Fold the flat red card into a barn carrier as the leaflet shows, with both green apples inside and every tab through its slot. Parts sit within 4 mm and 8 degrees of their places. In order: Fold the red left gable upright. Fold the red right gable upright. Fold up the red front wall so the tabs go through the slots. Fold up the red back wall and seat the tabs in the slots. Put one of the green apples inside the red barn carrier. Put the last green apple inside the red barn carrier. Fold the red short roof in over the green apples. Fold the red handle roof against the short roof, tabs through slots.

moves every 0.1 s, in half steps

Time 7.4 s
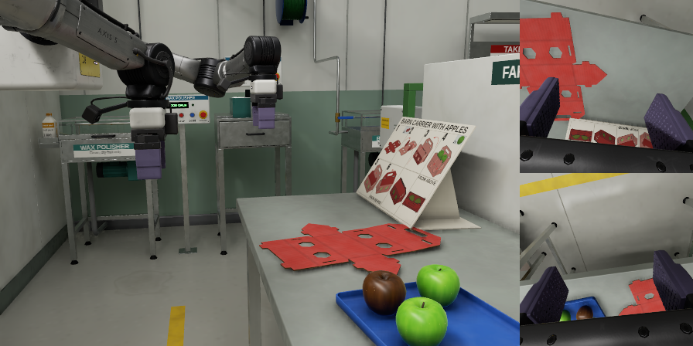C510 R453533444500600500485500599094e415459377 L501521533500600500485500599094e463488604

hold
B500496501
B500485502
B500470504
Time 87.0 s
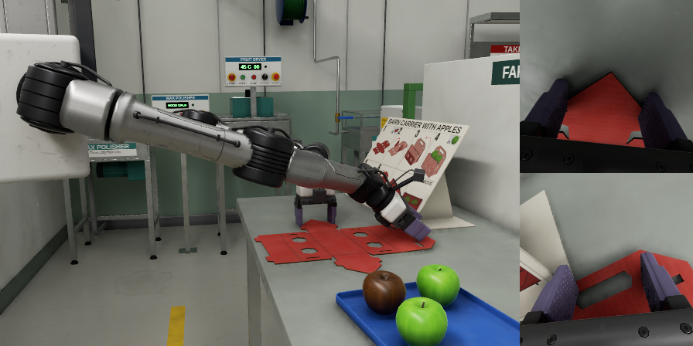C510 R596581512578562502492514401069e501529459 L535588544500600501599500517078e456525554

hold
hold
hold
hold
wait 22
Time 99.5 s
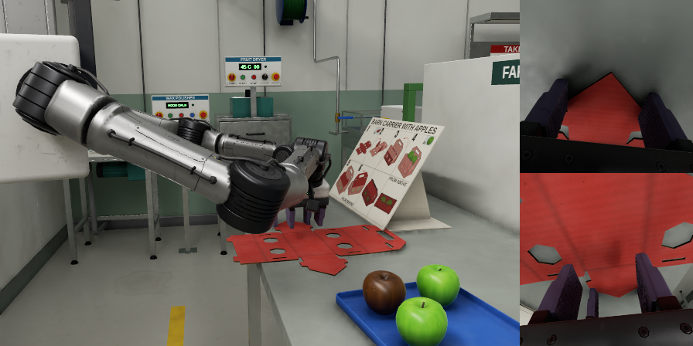C510 R525579516495597525402500479060e497540428 L519588544500600500599500515078e448532582

R500500500
hold
hold
hold
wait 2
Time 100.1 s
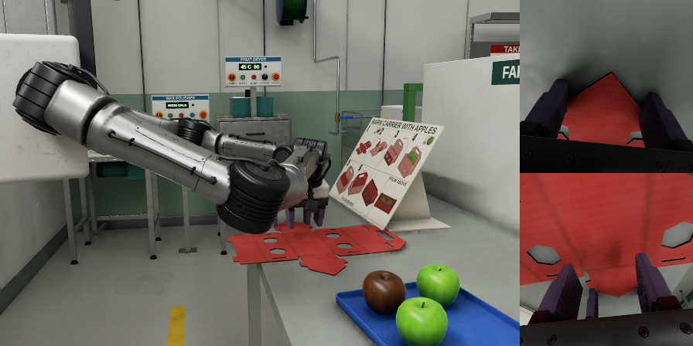C510 R525579516495597525402500479060e497540428 L519588544500600500599500515078e448532582

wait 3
R499500506 L499500506 B500499498
R498500514500498500500 L496500514500498500500 B499498496
R497500522 L493500521 B499497493
R494500531500496500500e505496526 L489500529499496498500 B499496490
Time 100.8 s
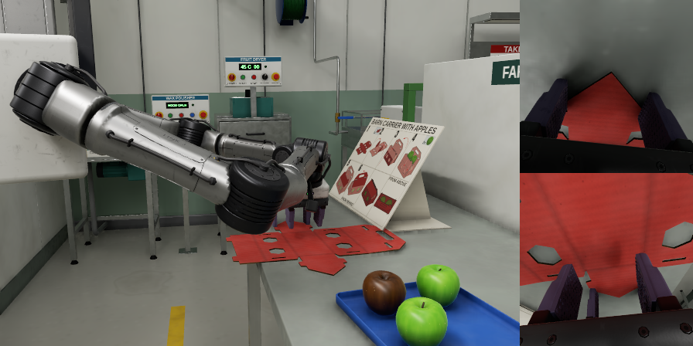C510 R525579516495597525402500480060e497540428 L519588544500600500599500515078e448533583

R494500538500494500500e508494532 L488500537500494500500 B499495487
R492500545500494500500 L486500544500492500500 B498494485
R491500550500492500500 L484500548500492500500 B498493482
R488500556500492500500 L479500555500492500500 B498491480
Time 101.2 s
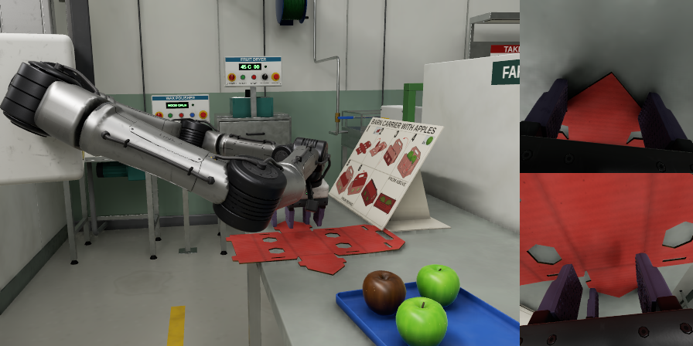C510 R525579516495597525402500479060e496540429 L518588544500600500599500515078e449533585

R489500560500492500500 L480500559500492500500 B498491479
R487500561500492500500 L480500559500490500500e474494551 B498491479
R485500565500490500500 L478500563500490500500 B498490477
R485500568500490500500 L476500567500490500500 B499490477
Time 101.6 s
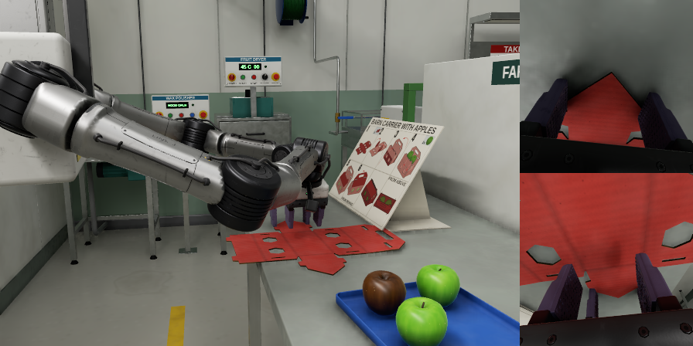C510 R525579516494597525402500479060e493540430 L519588544500600500599500515078e450533588

R486500567500490500500 L477500564500490500500 B499490477
R488500566502492499500 L478500563500490500500 B498490477
R484500564502492499500 L477500561500492500500 B499490478
R485500558500492500500 L476502557500492500500 B499491479
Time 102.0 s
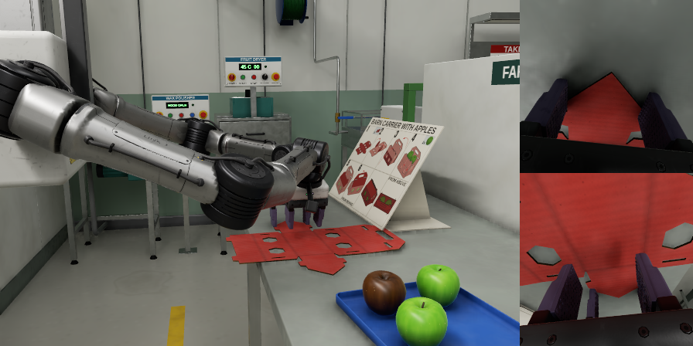C510 R525579516495597526402500479060e490539431 L519588544500600500599500515078e451533590

R489498557500492500500 L481500553500492500500 B499492480
R487500551500494500500 L482500548500494500500 B500493482
R489500544500494500500 L484500541500494500500 B500493485
R493498536500494500500 L487500536500496500500 B499494487
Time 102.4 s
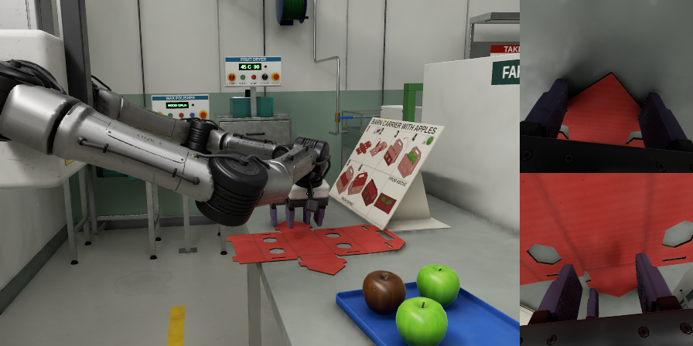C510 R525579516494597525402500479060e488538433 L519588544500600500599500515078e452533590

R494500528500496500500 L489500529500496500500 B500495489
R493502521500498500500 L490500520 B500497492
R498500514 L496500514 B500498495
R498500507 L498500507500500500500
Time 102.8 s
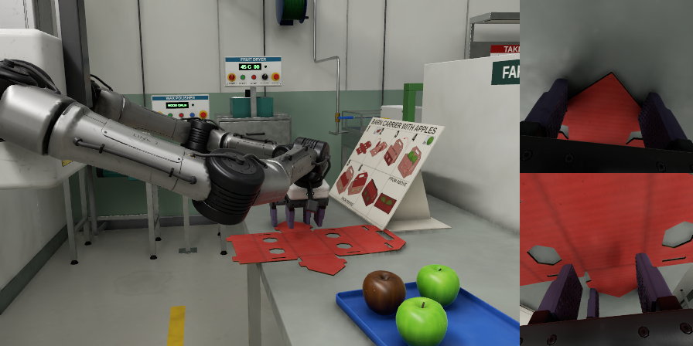C510 R525579516494597525402500480060e487537433 L519588544500600500599500515078e452533591

hold
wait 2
L500500500500500500516
hold
hold
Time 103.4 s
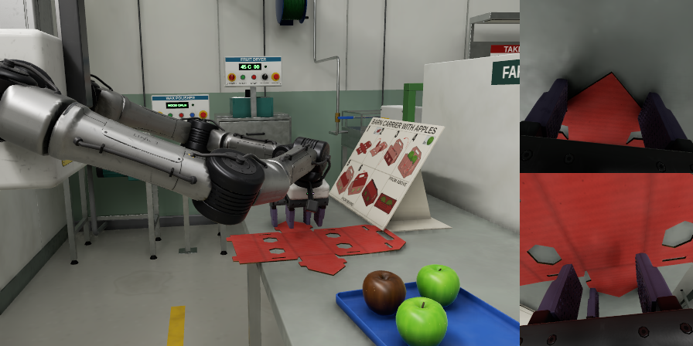C510 R525579516495597525402500480060e487537433 L519588544500600500599500515078e452533591

hold
hold
hold
L500488503
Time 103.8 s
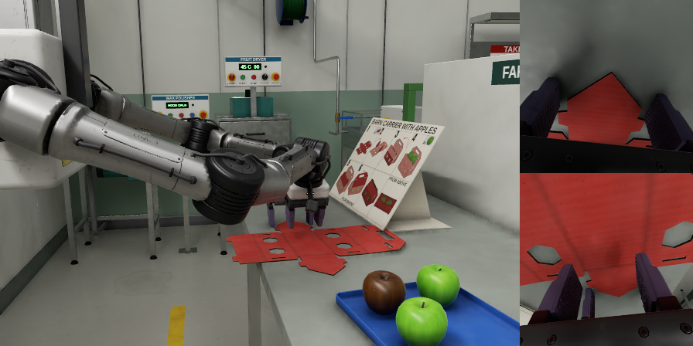C510 R525579516495597525402500480060e487537433 L519588544500600500599500515094e452533591

L498468507
L504452515503506498460
L514448524512514493460
L523458525519522488460
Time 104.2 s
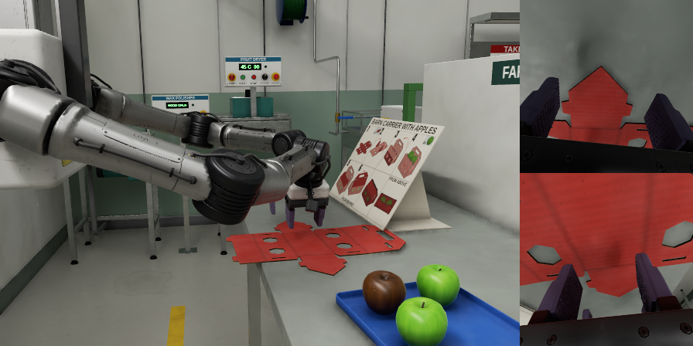C510 R525579516495597526402500480060e487537433 L520580547503600504599497510094e453528593

L527476522520528487500
R498502501501500502490 L529490521522528485460
R492506503504500502500 L530496519522528485460
R488514507508502501500 L530496519522530485460
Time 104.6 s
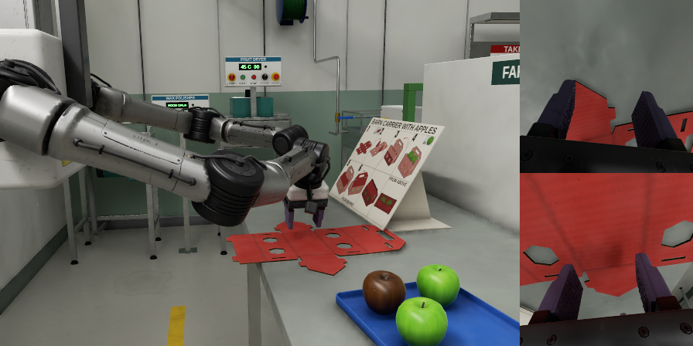C510 R524580517494596528402499480055e486538433 L527576552517597519598486485059e454524593

R482520509514504502500 L530496519522528485460
R482520509514502502500 L529496518522528485460
R486518508511502501500 L529494518523528484460
R492510506 L530494519523530484463
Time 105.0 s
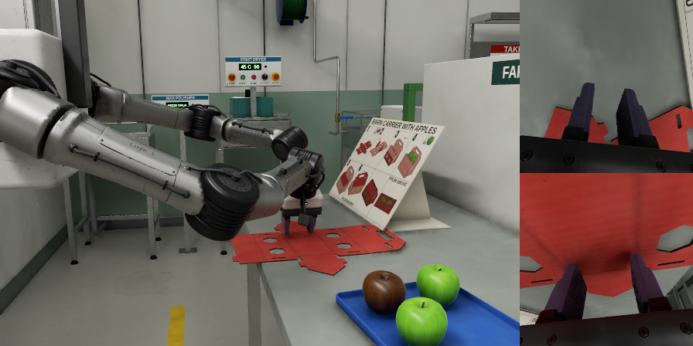C510 R521584518494593536402500482050e484543430 L533575556533590529590480462023e455522593

R497504502504500502500 L532494518522530485500
L531494516522528485500
R500500500500500500500 L531494516520528484500
R500500500 L531494516520530484500
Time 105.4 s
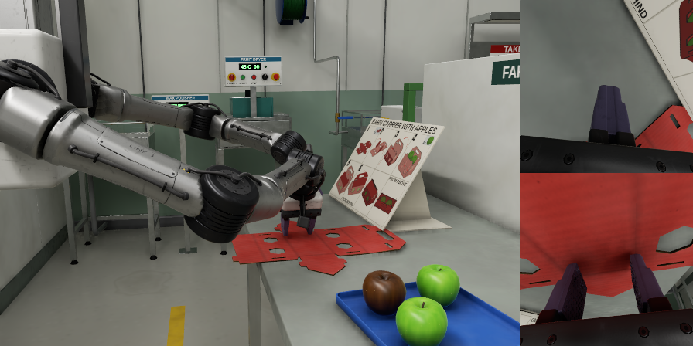C510 R521584518493593537402500482050e484544430 L540574560549580534577478440000e455521593

L531496516522528485500
L532496515522528485500e500492503
L533500512522530485500e500492503
L533502510522530485500
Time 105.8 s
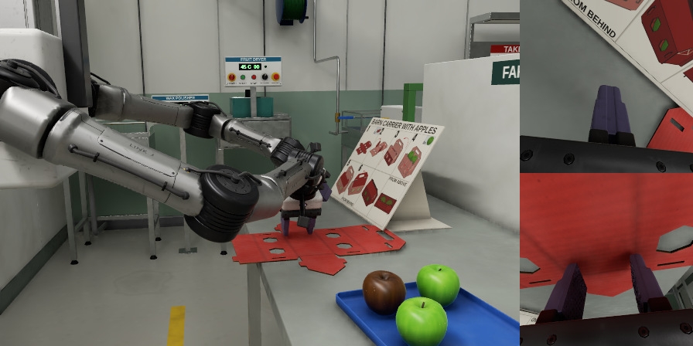C510 R521584518493593537402500482050e484544430 L547574563564569534560483422000e454520594

L533506507523528484500
L537510504520528484500
L538516500520530484500
L540518499522530485500
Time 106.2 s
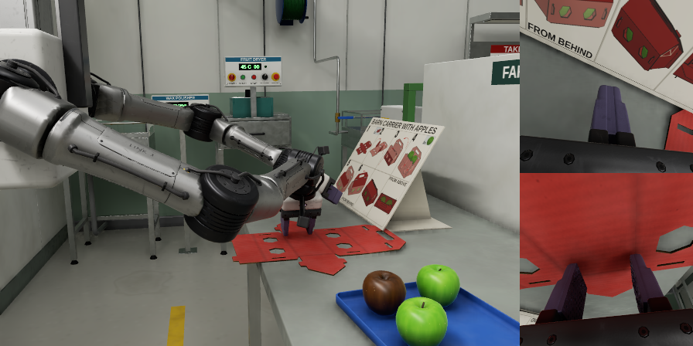C510 R521584519493593537402500482050e484544430 L555576563578556528540491409000e455521593

L540522496522528485500
L540520496517524486500
L542516498513518490500
L537508502508510494500
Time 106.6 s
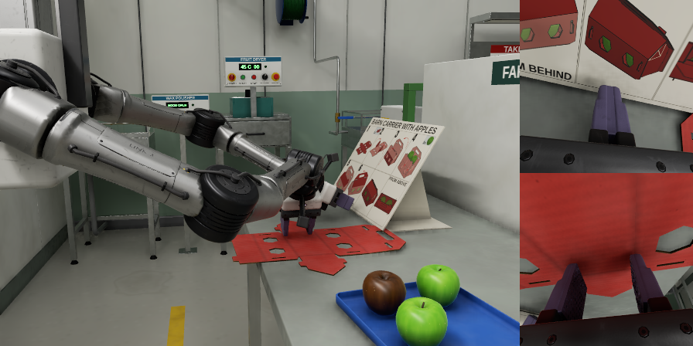C510 R521584518493593537402500482050e484544430 L563580563586547522525499403000e457525588

L527502502
L515500503
hold
hold
hold
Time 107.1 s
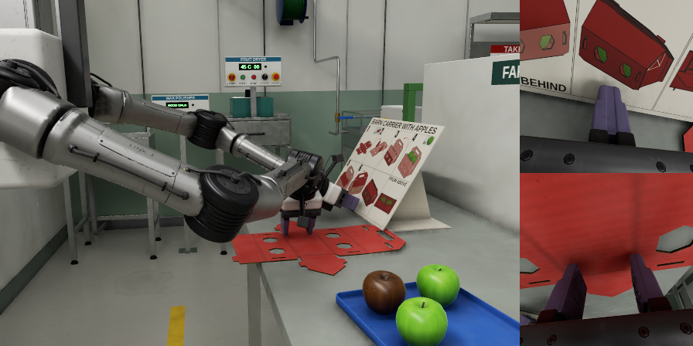C510 R521584519493593537402500482050e484544430 L567580563587545521524500403000e459526585

R500502500
R500506500
R500510500
R500512500 L500500500
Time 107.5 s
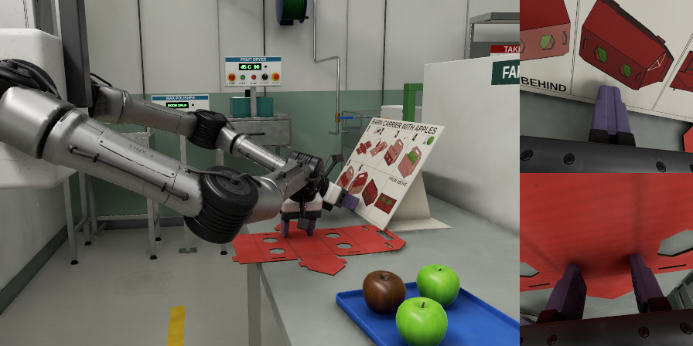C510 R521585518493593537402500482050e483544430 L567580563587545521524500403000e459526585

R498512501 L503500500
R498514501 L506500501
R498518501 L510500503
R500522503 L512500503
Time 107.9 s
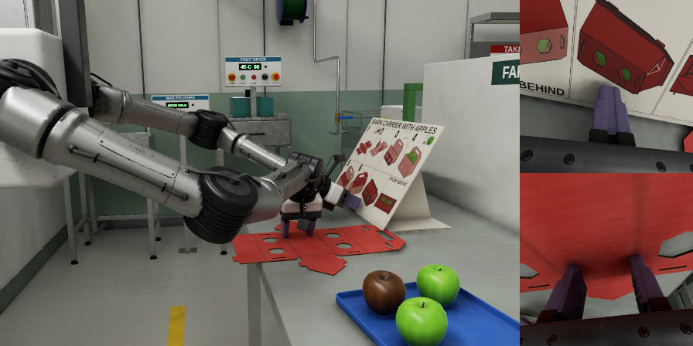C510 R521585518493593537402500482050e483545430 L569580564587545521524500403000e460526584

R498524504 L512500503
L512500503
L511500504
L507500502
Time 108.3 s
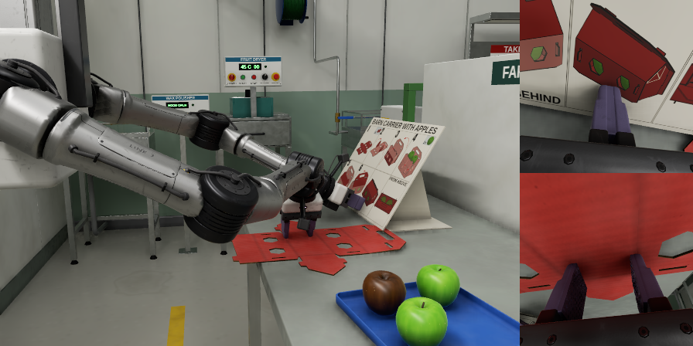C510 R521585519493593536402500482050e483545431 L571580564587545521524500403000e461526582

R497526502
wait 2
L502500503
L505502503
L505502503
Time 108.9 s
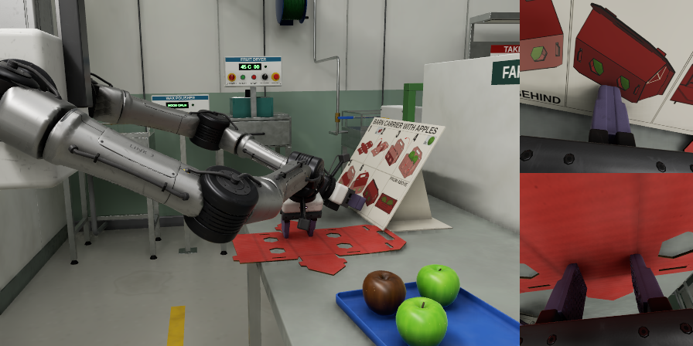C510 R521585519494593536402500482050e483545431 L572580564587546521524500403000e461526581

L505502503
L505502503
hold
hold
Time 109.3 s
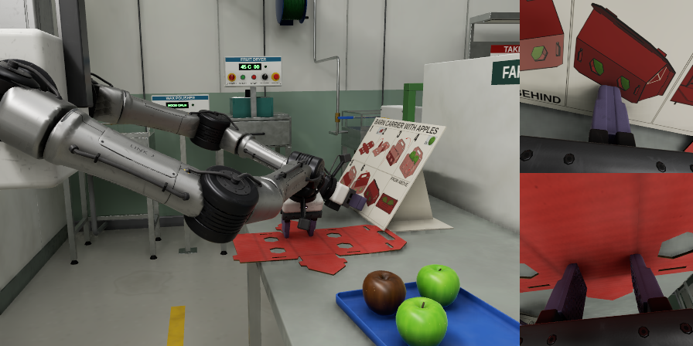C510 R521585519494593536402500482050e483545431 L572580564587546521524500403000e462527581

hold
hold
hold
hold
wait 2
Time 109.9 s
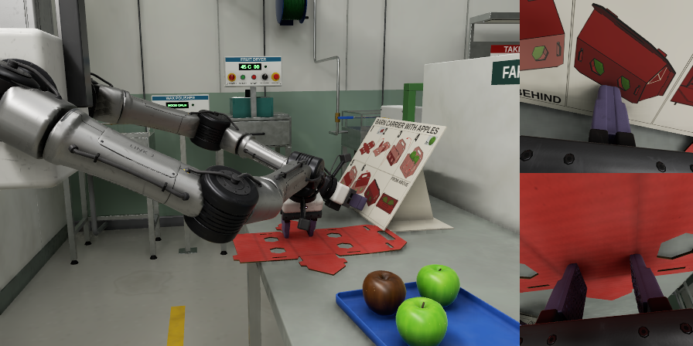C510 R521585519493593536402500482050e483545431 L572580564587545521524500403000e462526580

hold
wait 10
L500504503
L502504503
L504502502
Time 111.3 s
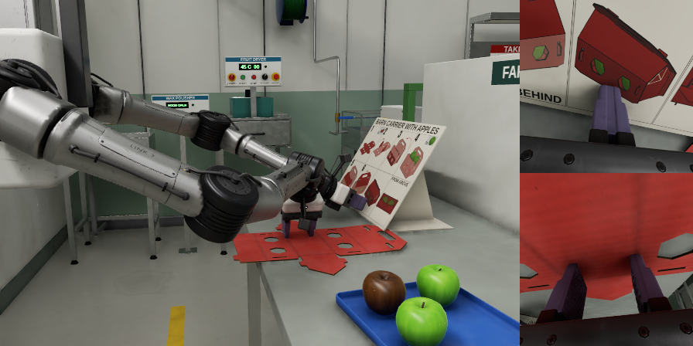C510 R521585519493593537402500482050e483544431 L573580564587545521524500403000e462527580

L505502503
hold
hold
hold
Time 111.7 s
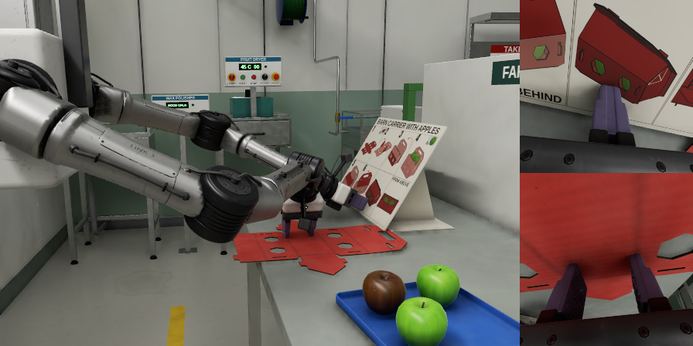C510 R522585519494593537402500482050e483545431 L573580564587546521524500403000e462527580

hold
hold
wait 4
L500504503
hold
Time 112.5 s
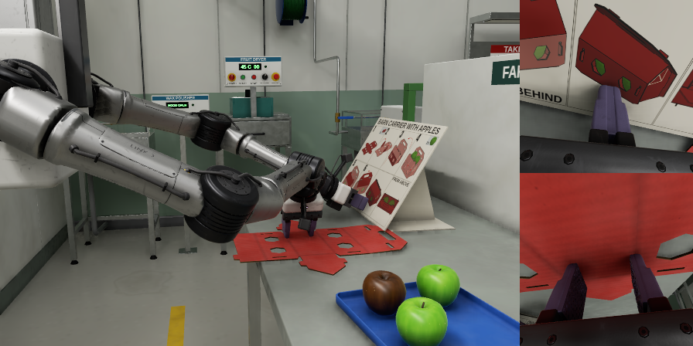C510 R522585519493593537402500482050e483545431 L573580564587545521524500403000e462527579

hold
hold
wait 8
L502504503
L505504503
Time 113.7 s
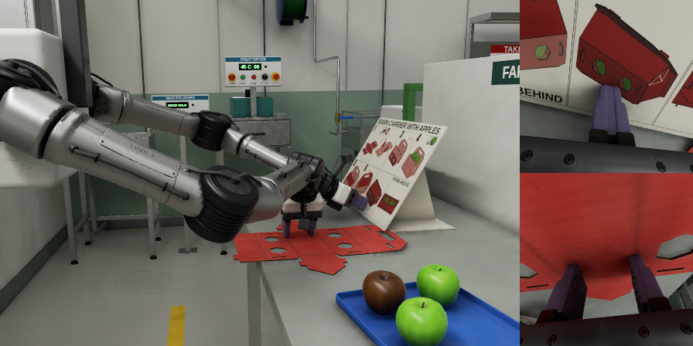C510 R522585519494593537402500482050e483545431 L574580564587545521524500403000e462527579

L507504505
L508504507
L508504507
hold
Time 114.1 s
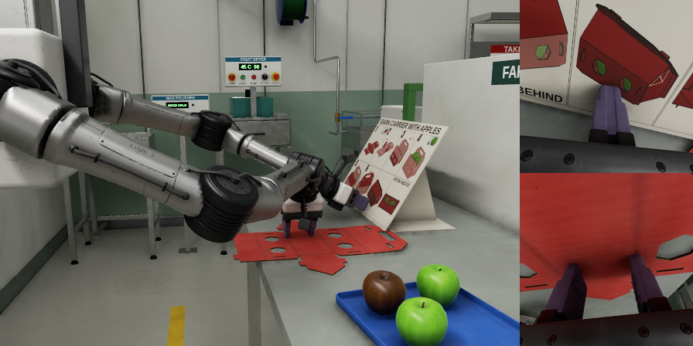C510 R522585519494593537402500482049e483544431 L574580564586546521523499403000e463527578

hold
hold
hold
hold
hold
